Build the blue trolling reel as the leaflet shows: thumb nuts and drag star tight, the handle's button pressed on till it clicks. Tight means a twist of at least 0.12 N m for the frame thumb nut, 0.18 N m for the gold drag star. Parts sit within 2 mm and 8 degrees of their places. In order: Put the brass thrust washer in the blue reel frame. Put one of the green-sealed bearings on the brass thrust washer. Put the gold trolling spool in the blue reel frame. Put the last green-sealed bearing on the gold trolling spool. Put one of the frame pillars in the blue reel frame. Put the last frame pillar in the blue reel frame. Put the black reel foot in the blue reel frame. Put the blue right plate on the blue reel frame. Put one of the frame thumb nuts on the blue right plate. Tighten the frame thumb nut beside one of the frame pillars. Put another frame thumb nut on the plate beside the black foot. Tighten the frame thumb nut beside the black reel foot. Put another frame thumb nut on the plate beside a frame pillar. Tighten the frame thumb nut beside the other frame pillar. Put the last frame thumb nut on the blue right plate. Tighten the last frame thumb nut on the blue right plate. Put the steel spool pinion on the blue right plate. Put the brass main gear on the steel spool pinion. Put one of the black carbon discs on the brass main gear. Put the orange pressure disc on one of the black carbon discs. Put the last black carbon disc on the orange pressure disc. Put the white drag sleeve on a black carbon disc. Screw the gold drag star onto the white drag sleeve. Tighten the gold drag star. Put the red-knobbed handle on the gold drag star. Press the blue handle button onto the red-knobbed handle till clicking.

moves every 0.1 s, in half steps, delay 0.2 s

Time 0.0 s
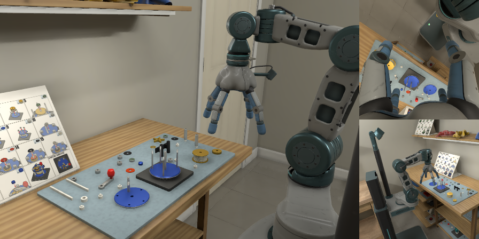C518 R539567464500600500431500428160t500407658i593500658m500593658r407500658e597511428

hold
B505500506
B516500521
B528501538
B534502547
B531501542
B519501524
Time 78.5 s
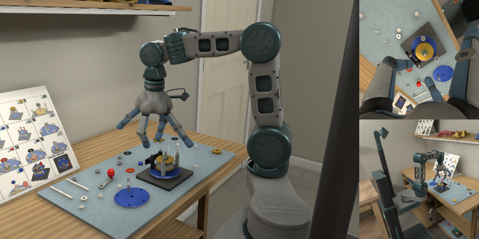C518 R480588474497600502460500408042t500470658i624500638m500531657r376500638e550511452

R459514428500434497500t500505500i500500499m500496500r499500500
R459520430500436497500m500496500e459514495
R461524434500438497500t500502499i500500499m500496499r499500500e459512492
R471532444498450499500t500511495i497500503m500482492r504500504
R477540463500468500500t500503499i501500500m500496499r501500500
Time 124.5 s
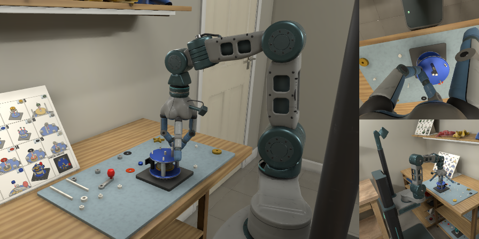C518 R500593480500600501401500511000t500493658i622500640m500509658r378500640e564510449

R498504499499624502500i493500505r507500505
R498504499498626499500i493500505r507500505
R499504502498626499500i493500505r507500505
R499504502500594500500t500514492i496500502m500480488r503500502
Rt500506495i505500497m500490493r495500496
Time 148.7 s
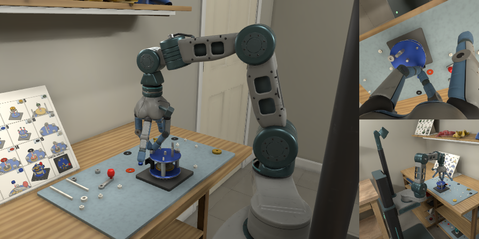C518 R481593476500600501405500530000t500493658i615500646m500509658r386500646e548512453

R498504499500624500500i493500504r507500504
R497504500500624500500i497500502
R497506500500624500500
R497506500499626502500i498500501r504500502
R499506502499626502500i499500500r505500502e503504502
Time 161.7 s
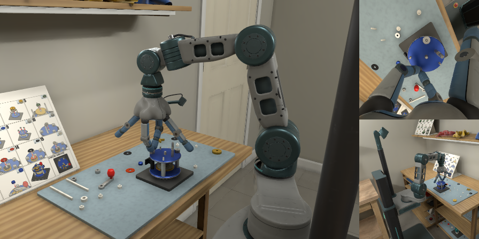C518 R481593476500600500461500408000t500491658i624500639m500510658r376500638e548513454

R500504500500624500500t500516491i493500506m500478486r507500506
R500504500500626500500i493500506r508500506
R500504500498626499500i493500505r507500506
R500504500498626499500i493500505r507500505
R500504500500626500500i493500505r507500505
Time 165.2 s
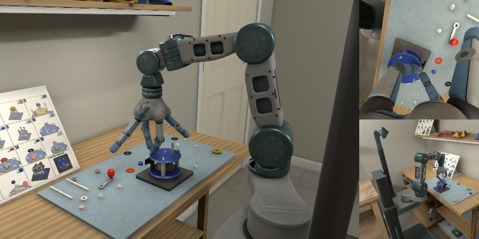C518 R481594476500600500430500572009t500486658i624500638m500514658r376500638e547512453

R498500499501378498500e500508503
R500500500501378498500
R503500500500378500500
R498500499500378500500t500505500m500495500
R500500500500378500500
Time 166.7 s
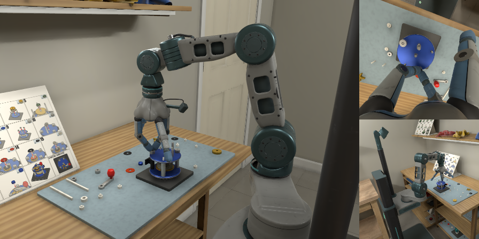C518 R481593476500600501407500464000t500492658i618500644m500508658r383500644e547512453

R500504500499624502500i493500505r507500505
R500504500498624499500i493500505r507500504
R500504500498626499500r507500504
R500504500500626500500i498500501r508500504
R500504500500624500500i502500498r508500504
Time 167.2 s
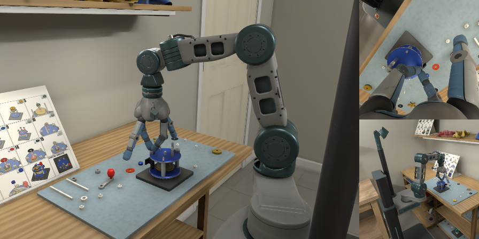C518 R481593476500600500427500569000t500492658i608500651m500508658r393500651e547512453

R500504500500624500500
R500504500499626502500i499500500
R500504500500626500500i494500503
R500504500500626500500
R500504500500626500500i493500503
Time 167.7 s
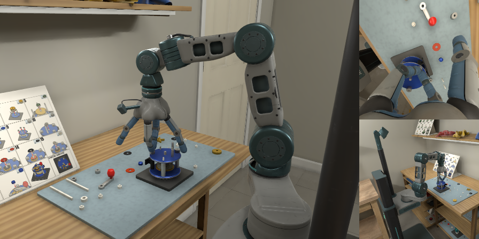C518 R481593476500600500530500595000t500492658i607500651m500508658r402500655e547512453

R500504500502616501500t500515491m500478486e502504501
R500504500500570500500t500510494i504500498m500484490r493500497
R500504500500520500500t500501497i517500490m500496496r485500491
R500504500500498500500t500495499i518500489m500505499r480500488
Rt500494500i518500488m500506500r486500491
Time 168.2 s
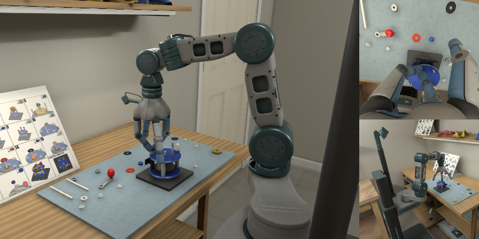C518 R481593476500600500596500529000t500492658i599500655m500508658r401500655e547512453

Rt500494501i512500490m500507501r487500490
Rt500497501i508500493m500506501r491500492
Rm500503501r493500494
R500498500500474500500m500500501
R500498500500426500500m500499500
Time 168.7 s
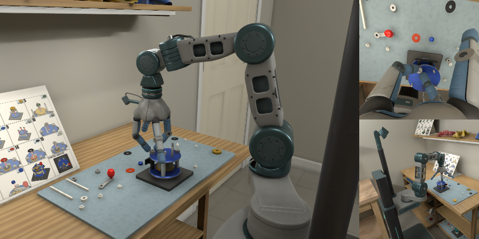C518 R481594476500600500595500530010t500486657i622500640m500514657r379500641e547512453

R500498500500390500500
R500500500500378500500
R500500500500378500500
R500500500500378500500
R500500500501378498500
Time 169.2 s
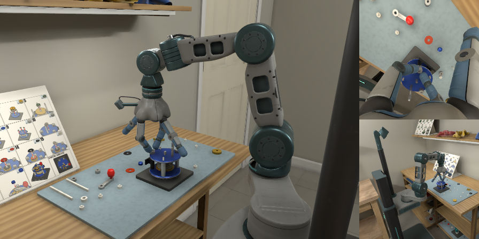C518 R481594476500600500555500584010t500486657i624500638m500514657r376500638e547512453

R499500502501376498500
R500500500500376500500
R500500500500378500500
R502500501501378498500
R500500500501378498500
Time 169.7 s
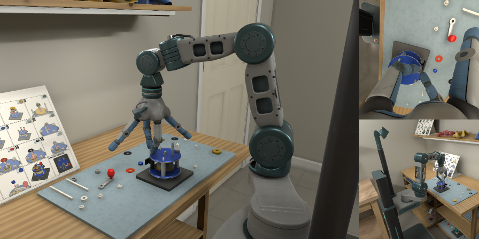C518 R481594476500600500448500586010t500486657i624500638m500514657r376500638e547512453

R498500499500378500500
R500500500500378500500e502508504
R500500500501378498500
R501500498501378498500
R498500499500378500500t500505500m500495500
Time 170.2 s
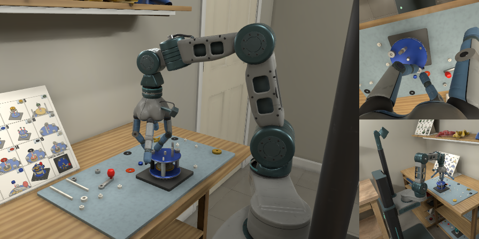C518 R481594476500600500402500480010t500486657i624500638m500514657r376500638e548513454

R500500500500378500500
R502500501500408500500t500505500
Rt500505500m500495500
R500502500500520500500t500501499m500499499
R498502499500572500500t500506496i499500501m500491495r502500502
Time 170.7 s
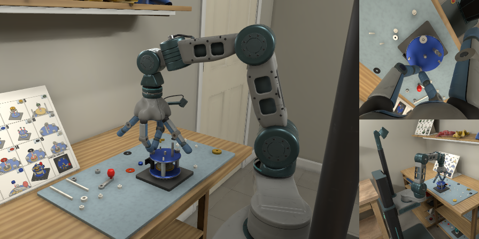C518 R481594476500600500458500409001t500490658i624500638m500510657r376500638e548513454

R498504499500600500500t500512493i495500504m500483490r505500505
R500502500500610500500t500515492i493500506m500478487r507500506
R500502500500610500500i493500506m500479487r507500506
R500502500500610500500i493500505r507500506
R500502500500610500500i493500505r507500505e502506501
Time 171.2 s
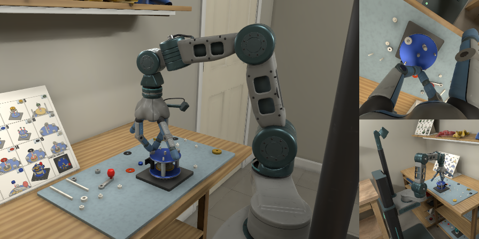C518 R481594476500600500415500448000t500492657i620500642m500508657r379500641e547512453

R500502500500610500500i493500505r507500505
R500502500500608500500i493500505r506500504
R500502500500608500500i493500505r507500504
R500502500499608502500i493500504r506500504
R500502500499610502500r506500504
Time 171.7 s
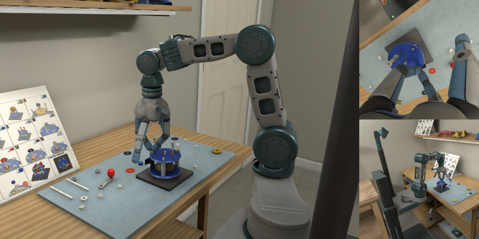C518 R481594476500600501414500552000t500492657i609500650m500508657r390500649e547512453

R500502500499610502500r506500503
R500502500500608500500i496500502r502500501
R500502500500608500500i495500502
R500502500500608500500i495500502r502500501
R500502500500586500500
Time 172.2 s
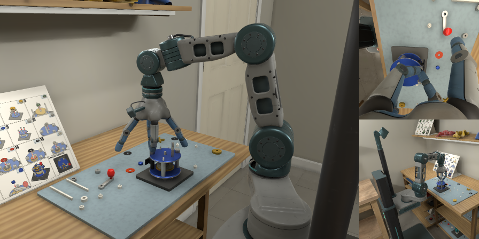C518 R481594476500600500487500599000t500492657i603500653m500509657r398500654e547512453

R500502500500544500500
hold
hold
R500502500500548500500t500517489m500475483r501500500
R500502500500588500500t500522485m500467476e502504504
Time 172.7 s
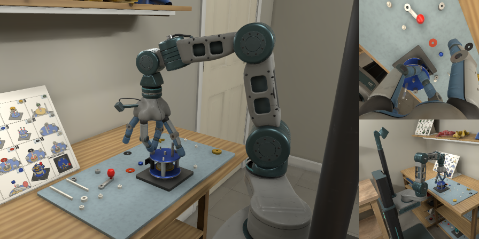C518 R481594476500600500544500590000t500492657i598500655m500509657r399500655e547512453

R499502502500570500500t500523484m500466474r501500500
Rr502500501
hold
hold
R499506502499524502500
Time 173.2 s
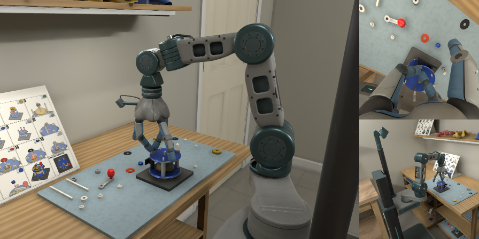C518 R481594476501600500578499563000t500492657i598500655m500508657r401500655e547512453

R499510502499548502500
R499510502500558500500
R499510502500556500500
R500510500500536500500
hold
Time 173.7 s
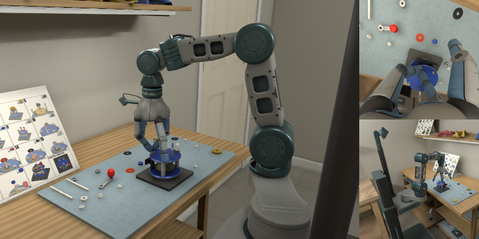C518 R481594476500600500592500540000t500492657i598500655m500508657r402500656e547512453

hold
hold
R499506502
R499502502m500467474
Rt500516489i506500497m500475482r493500497
Rt500503496i517500490m500493494r485500491
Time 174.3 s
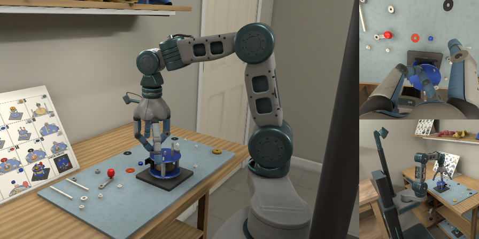C518 R481594476500600500597500526000t500492657i598500655m500508657r402500656e547512453

Rt500493500i521500487m500506500r476500483
Rt500492501i519500487m500508501
R500500500t500492502i513500490m500509502
Rt500496501m500509502r495500496
Rt500499500m500503500
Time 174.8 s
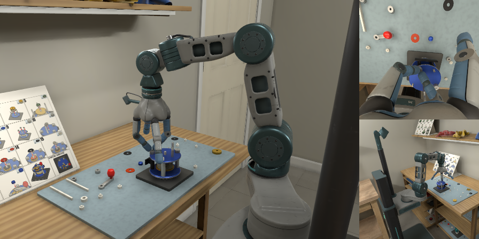C518 R481594476500600500597500525004t500487657i617500644m500511656r382500643e547512453

Rm500500499
Rm500498500r499500499
hold
Rm500499500
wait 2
R497478500500498500500
R490460500500492500500t500494500m500506500
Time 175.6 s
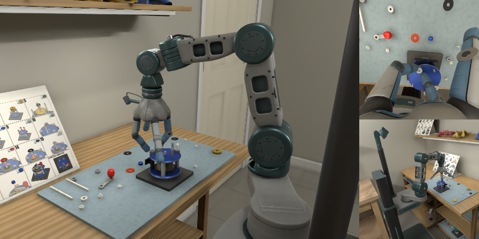C518 R481594476500600500597500525013t500484657i623500639m500516657r376500638e547512453

R470462500500468500500t500493500m500507500
R449480502500444500500
R433496503501428498500
R430506504501422498500
R430510504500422500500
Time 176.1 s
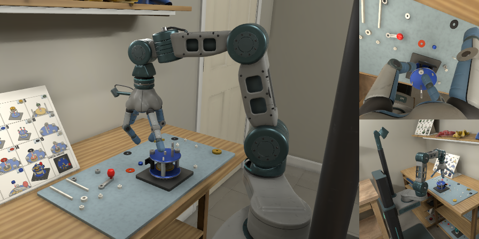C518 R473587476500600500586500552026t500477657i624500639m500522657r376500638e543512454

R428512504500422500500
R428514504502422501500
R429516502502422501500
R430516504500424503500e439530509
R430520504499424502500e437534511
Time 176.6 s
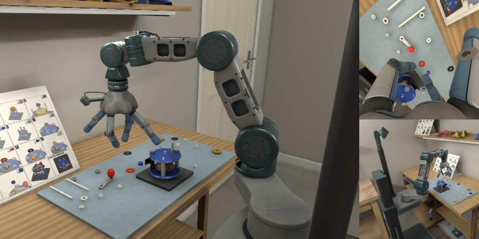C518 R454590477501600500530500595027t500477657i624500638m500523657r376500638e524517456

R436534503500430500500e441536506
R444548501502438501500
R464554501502458501500
R480550503502478501500
R492540501
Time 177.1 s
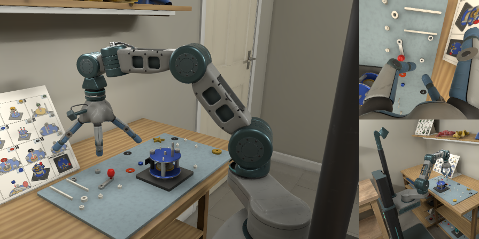C518 R437600478501600500466500594027t500477657i624500638m500523657r376500638e506527458

R498528499500498503500
hold
R502502501500500500500
hold
hold
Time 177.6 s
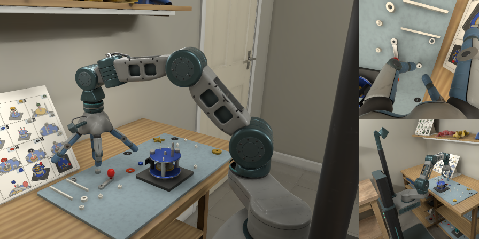C518 R437606478500600500463500593027t500477657i624500638m500523657r376500638e505529459

hold
R500518500
R500536500
R500538500
R500524500
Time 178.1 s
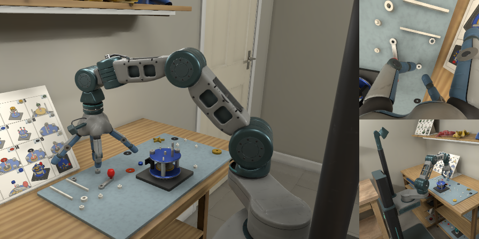C518 R436609478500600500463500593027t500477657i624500638m500523657r376500638e505529459

R500512500
hold
hold
R500500500
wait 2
Rt500505500m500495500
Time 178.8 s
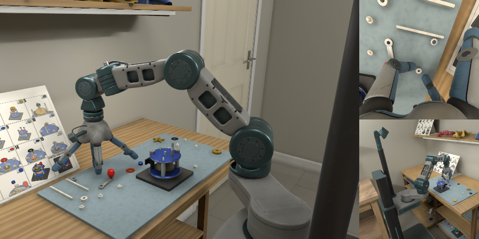C518 R436613478500600500463500593027t500477657i624500638m500523657r376500638e504531459

hold
Rt500505500m500495500
Rt500505500m500495500
Rt500505500m500495500
Rt500505500m500495500
Rt500505500m500495500
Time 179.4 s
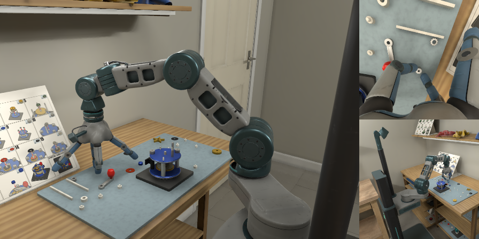C518 R436613478500600500463500593016t500483658i624500638m500518657r376500638e504531459

Rt500501500m500495500
Rt500503498m500495497r500500501
Rt500505497i496500503m500492495r502500502
Rt500507497i494500505m500491495r504500504
Rt500506498i493500506r507500506
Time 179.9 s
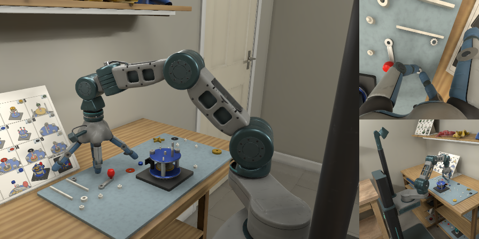C518 R436613478500600500463500593007t500487658i624500638m500513658r376500638e504530459

Rm500493497r507500506
Rt500505498i494500505m500492496r506500505
Rt500505497i494500505m500491495r506500504
Rt500506496m500490494r505500503
R500498500t500507496i497500502m500488493r504500503
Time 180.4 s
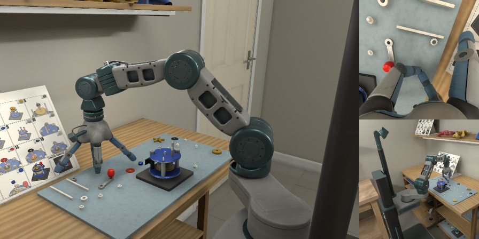C518 R436613478500600500463500593000t500491656i616500645m500509656r383500644e504530459

R500492500i501500499m500487493r507500504
R500486500t500508495m500486492r507500505
R500482500499498502500t500509495i501500499m500485491
R503476500500496500500t500510494i499500501m500484490r506500504
R510468500500494500500
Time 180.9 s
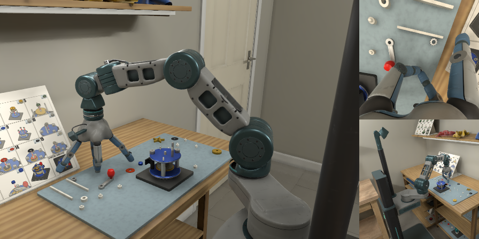C518 R436611478500600500463500593000t500491656i613500648m500508656r393500651e504530459

R522462494500482500500t500511494i496500503m500483489r502500501
R540462490500468500500
R558460485500454500500i498500501r501500500
R567460482500446500500r502500501
R573464482498440499500
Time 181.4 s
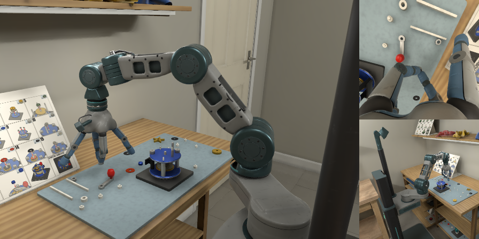C518 R441604477499600500450499587000t500491656i610500650m500508656r397500654e510526458

R573468482500438497500r504500502
R573468482500438497500
R574468480498440499500
R576468481498440499500
R576468481501438498500
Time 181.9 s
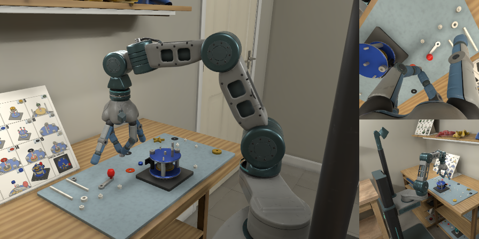C518 R459594472499600500413499549000t500491656i609500650m500508656r400500655e529517455

R576468481501438498500
R574470480500440497500
R573474482498442499500
R566484484498446499500
R548504488500460497500
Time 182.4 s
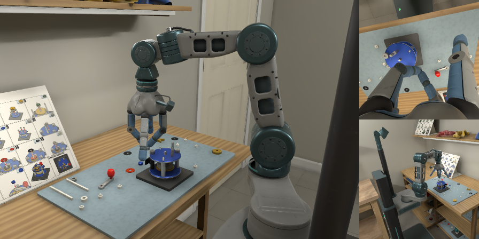C518 R481585467499600500401499490000t500491656i609500650m500508656r401500656e554511450

R528526493500476497500
R510532497
R503524500500498500500
R500512500500500500500
hold
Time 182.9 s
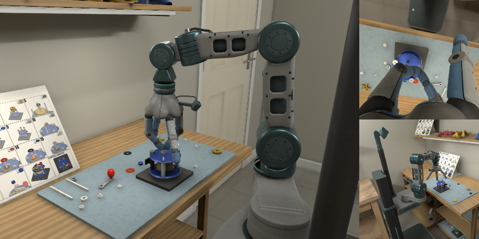C518 R490588465500600500406500465000t500491656i609500650m500508656r401500656e560510449

hold
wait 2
R498504499
R497506500
R497508500
R498508499
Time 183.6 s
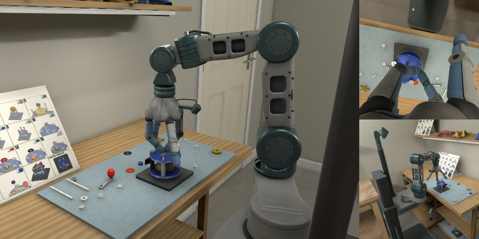C518 R490590465500600500406500465000t500491656i609500650m500508656r401500656e559510449

R500508500
R500506500
R500506500
hold
hold
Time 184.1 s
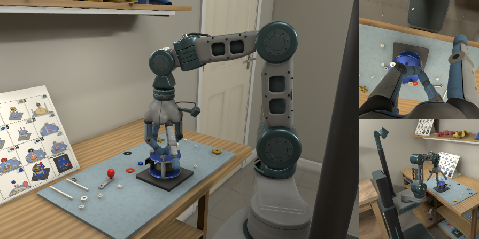C518 R490592465500600500406500465000t500491656i609500650m500508656r401500656e558510449

hold
hold
R500504500500506500500
R500506500500518500500
R497506500500558500500
R497502500500598500500
